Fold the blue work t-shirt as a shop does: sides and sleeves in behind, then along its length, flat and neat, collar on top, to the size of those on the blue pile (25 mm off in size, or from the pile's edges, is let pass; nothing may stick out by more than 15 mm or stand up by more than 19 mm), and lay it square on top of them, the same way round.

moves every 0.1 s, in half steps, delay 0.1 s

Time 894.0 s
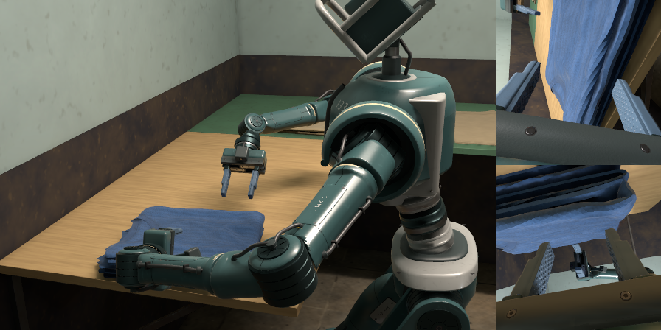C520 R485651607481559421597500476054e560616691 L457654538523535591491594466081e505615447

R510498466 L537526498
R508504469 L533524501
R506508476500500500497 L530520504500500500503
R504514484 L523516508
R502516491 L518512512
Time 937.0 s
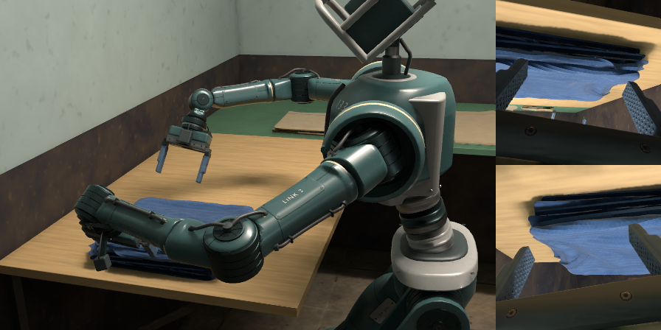C520 R443648639470585456594518470106e532596682 L427652549507575566405485527106e484615470

R460488490513502503500 L466484534483494513500e472474534
R460490488513502503500 L467486538485494512500
R461492486511502503500 L465486540485496512500
R463492485511502501500 L464486545484496510500
R461492486511504501500 L465486547482496511500
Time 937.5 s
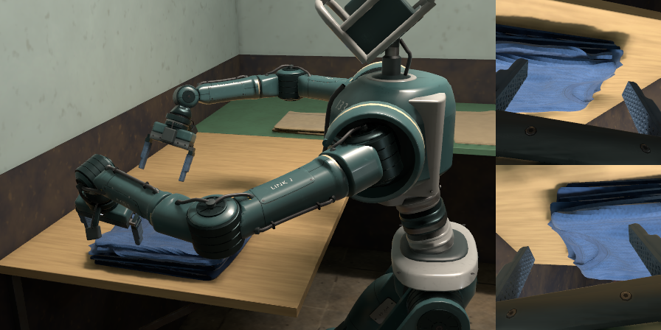C520 R433646636467588466593523470106e525594676 L419649558496583555406479526106e478610478

R460492484511502503500 L467488546485496512500
R462496481511502503500 L467490546487496512500
R464496481511502501500 L467490546486496510500
R465498485509502502500 L469490546486498510500
R469498485509502502500 L472492541488498509500
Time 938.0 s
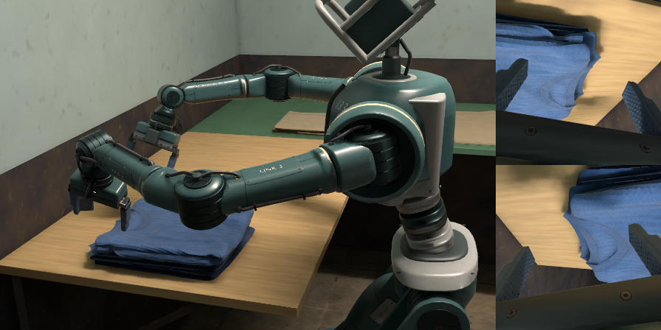C520 R422644631465591476592528471106e514592664 L409645571485590541408473527106e471603499

R474498486507502502500 L476494535489498507500
R476496486507502502500 L479496530491498506500
R478498489 L483496527493498506500
R481500491504500501500 L485498523495498505500
R486502493504500501500 L488498518495498503500
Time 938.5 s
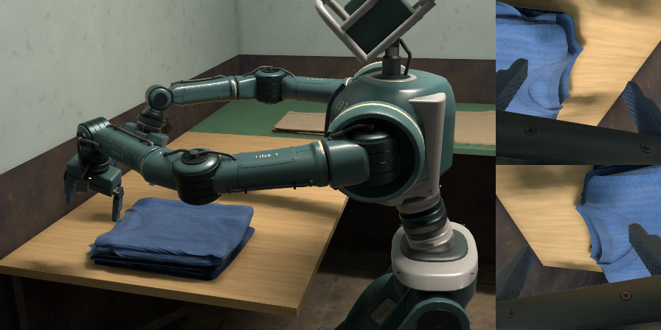C520 R416644628464591482591530471106e509591655 L403644580479592533409469528106e470600512

R490500494 L491498513497498503500
L496498507
hold
hold
hold
